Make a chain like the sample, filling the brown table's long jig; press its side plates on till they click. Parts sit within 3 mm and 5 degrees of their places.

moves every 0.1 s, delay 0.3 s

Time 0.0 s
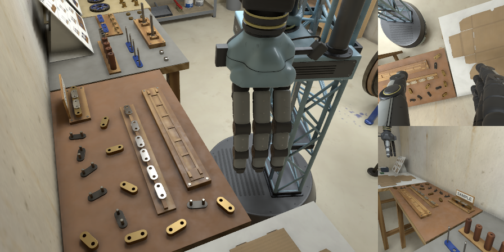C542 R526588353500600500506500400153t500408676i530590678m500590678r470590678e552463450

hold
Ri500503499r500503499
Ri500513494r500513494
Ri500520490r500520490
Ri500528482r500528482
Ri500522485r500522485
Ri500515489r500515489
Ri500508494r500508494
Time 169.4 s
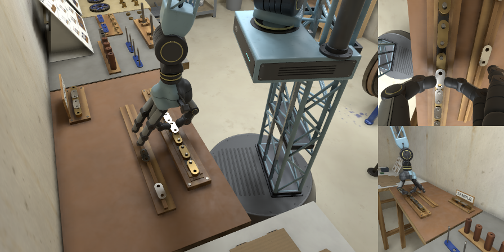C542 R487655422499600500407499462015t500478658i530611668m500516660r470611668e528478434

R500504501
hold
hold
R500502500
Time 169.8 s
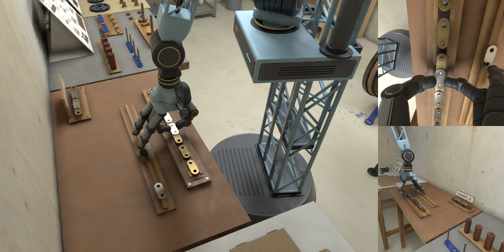C542 R487657422501600503407502462015t500478658i530611668m500516660r470611668e528480431

R500504500
R500508500
R500511500e493508493
R500513500e492509493
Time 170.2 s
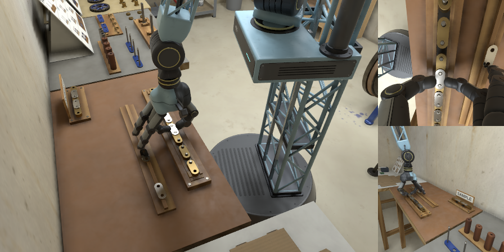C542 R487657422501600503407502462015t500478658i530611668m500516659r470611668e527480431

R500515500
hold
hold
hold
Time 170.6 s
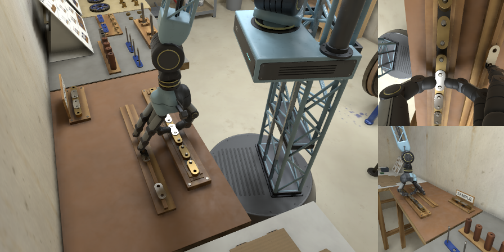C542 R487659422501600502407501462016t500478655i530612667m500517657r470611668e526481429

R499508500
Rt500505499i500496503
R500502500
R500499500
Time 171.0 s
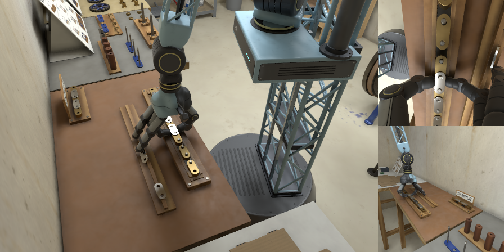C542 R487661422499600502407500462017t500476658i530617664m500517660r470612666e524483430

R500499500
hold
R499500500
hold
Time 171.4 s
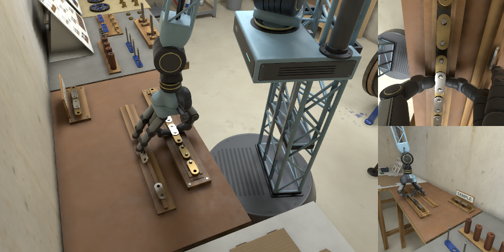C542 R487661422499600502407500462018t500477658i530617664m500518661r470612667e525482429

Rm500497499
hold
Rt500504499i500497502
Rt500502499i500498501m500498499r500499500
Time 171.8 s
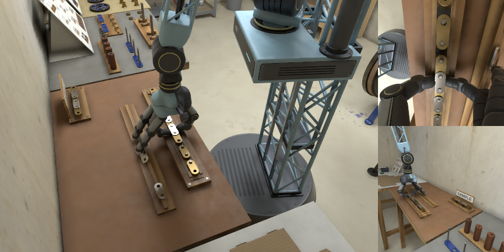C542 R487661422500600502407501462018t500477658i530617664m500518661r470612667e525482429

Rt500499500i500501500m500500499r500501500
Rm500501500r500501500
Rt500499500i500500501r500500501
Rm500502500r500498501
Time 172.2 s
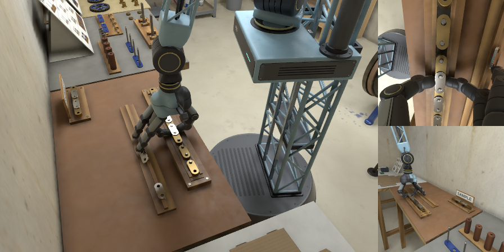C542 R487661422500600502407501462019t500476658i530617663m500518661r470612666e525482429

Rt500498500m500503500r500499500
Rt500496499i500501499m500504500r500501499
Ri500501499r500500499
Rr500499500
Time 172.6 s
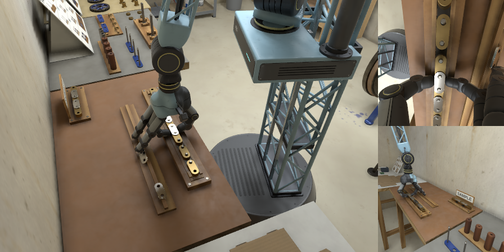C542 R487661422500600502407501462022t500474659i530617664m500520661r470612667e525483429

Rt500500499i500503498
Rt500502500
Ri500501499
R500495501i500498501r500499501
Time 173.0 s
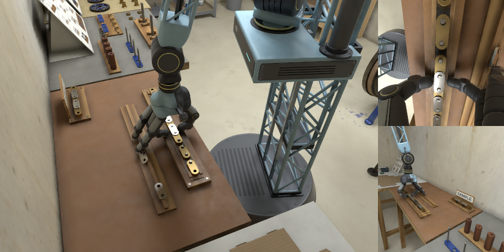C542 R487661422500600502407501462028t500471658i530616664m500523661r470612666e525483429

R501487500500500501500
R501487500499500501500i500501499m500502499r500503498
Rt500501500i500505496m500501499r500508494
Ri500507495r500510493
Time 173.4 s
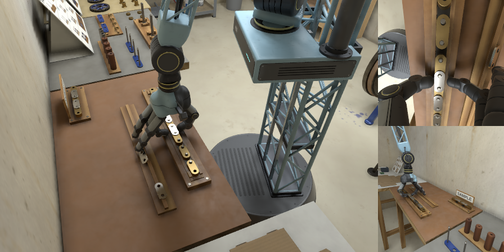C542 R487659422500600502407501462027t500473658i530617664m500523661r470612666e525482429

R500500499499500500500i500506495r500508494
R501501499498501500500r500506495
R501503501i500502498
R500503501r500503498
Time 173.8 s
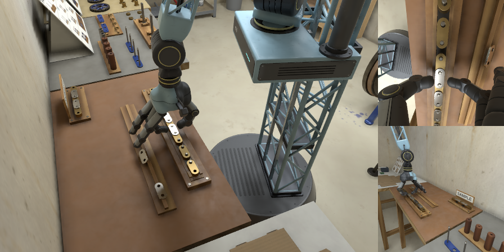C542 R487657422500600501407500462027t500474658i530621660m500524660r470620661e528480431

Ri500501499
R500500500
hold
Rm500499500
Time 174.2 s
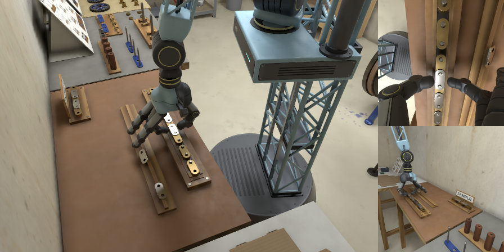C542 R487658422500600500407500463027t500474658i530624658m500524660r470625657e526480433

Rt500504500m500496500
Rt500505500m500495500
Rm500495500
Rt500504500m500495500
Rt500503500m500495500
Rt500498500m500495500
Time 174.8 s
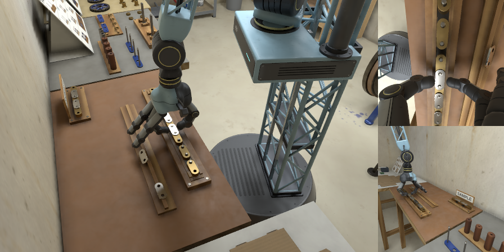C542 R487658422500600500407500463022t500476658i530624657m500521660r470625657e526480433

Rt500499500m500499500
Rt500501499i500498502m500497498r500498501
Ri500493506r500496504
Rt500503499m500497499r500494505
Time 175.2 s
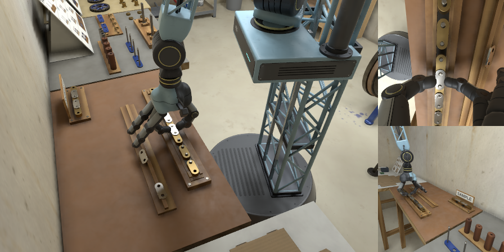C542 R487658422500600500407500463015t500478658i530624657m500516661r470625657e526480433

Ri500493506m500497499r500492506
Ri500494504r500493505
Ri500495503r500494505
R500498500i500497502r500495503
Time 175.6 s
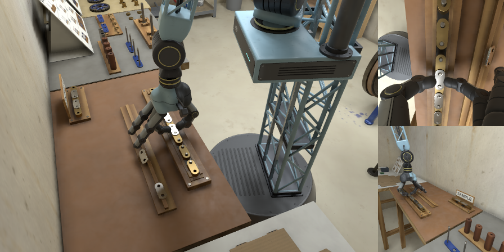C542 R487658422500600500407500463015t500478658i530619661m500516660r470621660e526480433

Ri500497502r500496503
hold
hold
R500500500t500502499m500497499
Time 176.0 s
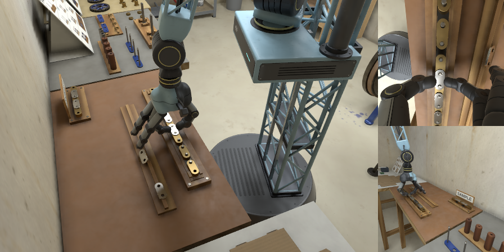C542 R487657422500600500407500463015t500478658i530613666m500516660r470612667e526480433

R500501500t500501500i500501499m500499500
Rt500499500m500501500
R500500500
R498493498t500498500m500502500
R494485494t500497500i500504498m500505500r500504497
R486484485t500496500i500507495m500506500r500507495
R478489476500500501500t500498500i500508494r500510493
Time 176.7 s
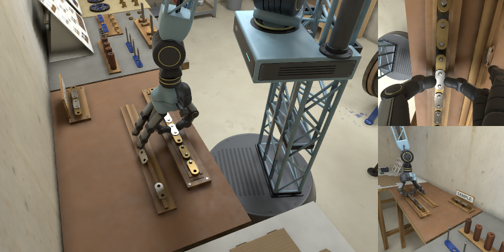C542 R487657422500600500407500463015t500478658i530612667m500516660r470611668e526480433

R472495470i500507494r500509493
R470497468t500501500i500506495r500507494
R472499470
R475501473499500501500i500503498
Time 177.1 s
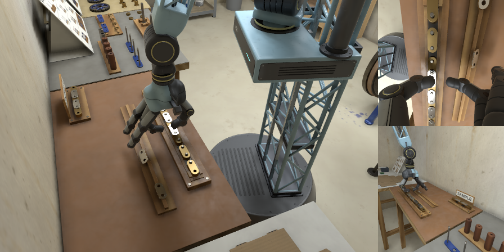C542 R480652414499600500407499463024t500475658i530619662m500522660r470619662e531480429

R481502479
R487503486r500501499
R494502493
hold
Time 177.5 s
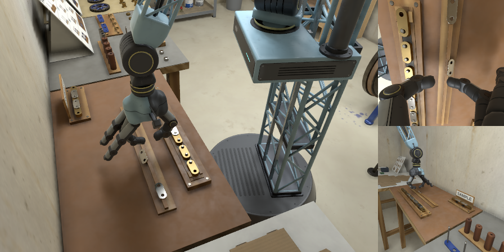C542 R470651403499600500407499463024t500475658i530624658m500523661r470624658e529484424

R500499500
hold
R499501500
R498508500e497507493
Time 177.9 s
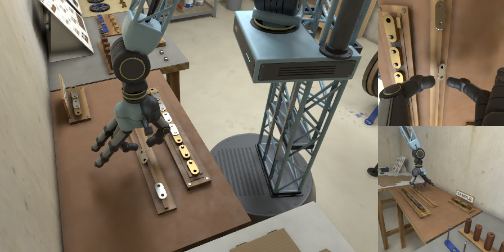C542 R467652399499600499407498463024t500475658i530625657m500523661r470625657e528487422

R496516499e492512490
R496520498e488514491
R497518499e488512494
R499514501e491509496
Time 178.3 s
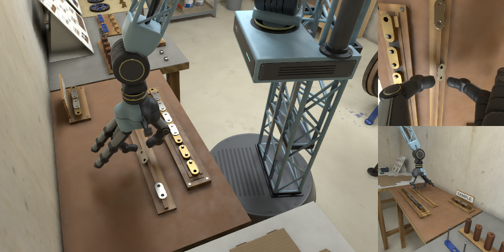C542 R466654399498600499407498463024t500475658i530625657m500523661r470625657e527487421

R499509501e493506498
R500505500e496503499
Re499501500
hold
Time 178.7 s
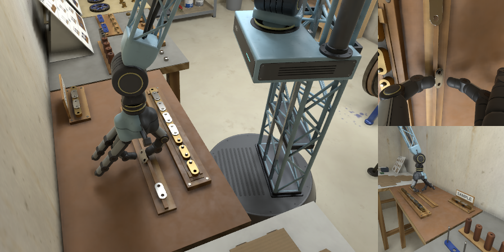C542 R465661398498600499407498463024t500475658i530625657m500523661r470625657e523493418

hold
R500490500t500499500
R500479500
R501475500
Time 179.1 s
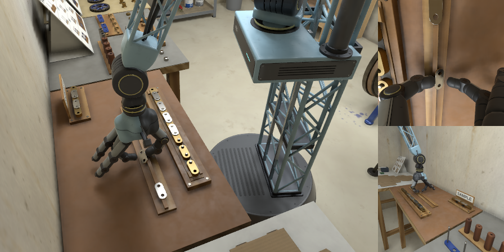C542 R465662398498600499407498463024t500476658i530625657m500523661r470625657e522493417

R500478501
R500488500
R500495500
R500500500
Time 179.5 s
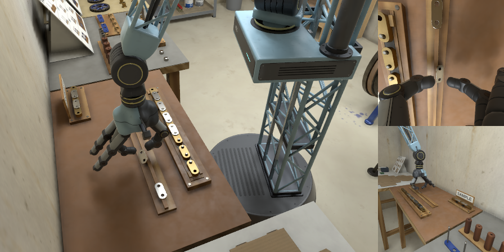C542 R465654398498600499407498463024t500475658i530625657m500523661r470625657e526489420

hold
R500501500
R500508500
R499516500
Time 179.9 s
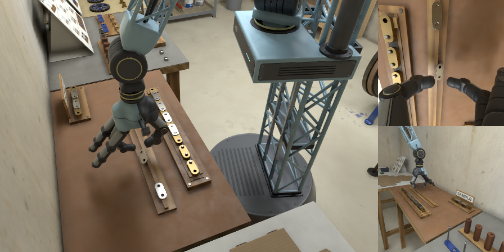C542 R465652398498600499407498463024t500475658i530625657m500523661r470625657e528487421

R499520500
R500518500
R500514501
R500509500500500500500
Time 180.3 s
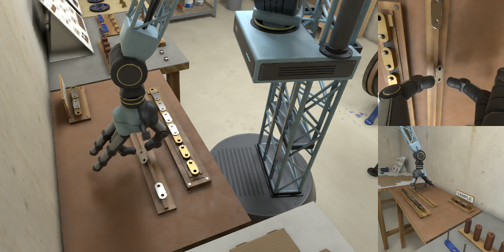C542 R465657398498600499407498463024t500475658i530625657m500523661r470625657e526489420

R500505500
hold
hold
Rt500502500m500498499
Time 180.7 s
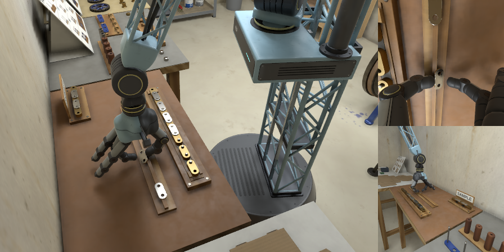C542 R465662398499600500407499463024t500475658i530625657m500523661r470625657e522493418

Rt500505500m500494499
hold
Rm500495500
Rt500503500m500496500
Rt500503500m500496500
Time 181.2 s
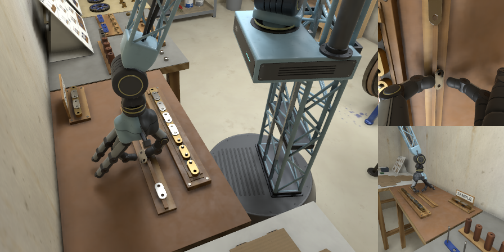C542 R465662398499600499407498463021t500476658i530625657m500521660r470625657e522493418

Rt500503500m500495500
Rt500504500m500495500
Rt500504500m500495500
Rt500504500m500495500
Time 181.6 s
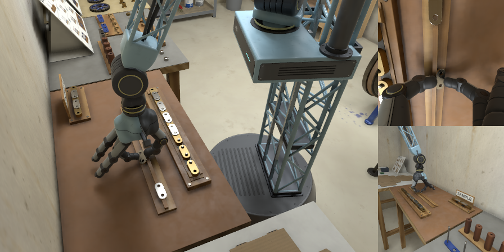C542 R465662398499600499407498463011t500481658i530625657m500514660r470625657e522493418

Rt500504500m500496500
Rt500504500
R500499500t500504500
R501494500t500504500
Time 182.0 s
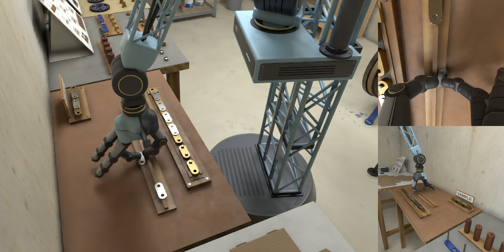C542 R465662398499600499407498463001t500484658i530625657m500509660r470625657e522493418

R503487501t500505500
R514482505t500501499i500499501m500496498r500498502
R526482508t500501499i500496503r500493506
R537487511i500494505m500495498
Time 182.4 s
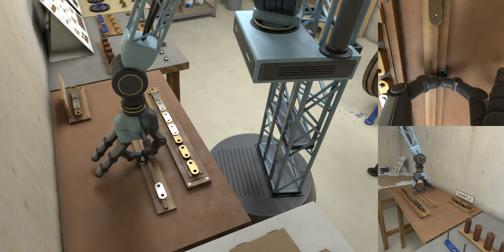C542 R465661398499600499407498463000t500487658i530625657m500508660r470625657e522493418

R543492513r500492506e524482509
R542497514500499500500i500493506r500493505e522485507
R539499512i500493505r500494505e517489506
R530502509i500495503m500497498r500495503e510493504
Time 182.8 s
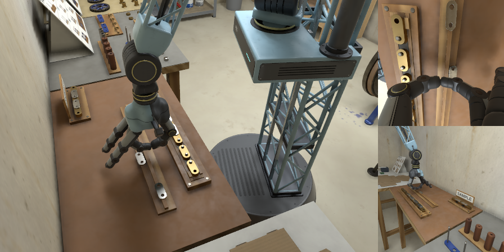C542 R475654401498600499407498463000t500488658i530621660m500507660r470620661e530485422

R520503506t500501499i500499500e505496502
R510502504i500498501r500499501e502499501
Ri500497502r500500501
Rr500499501
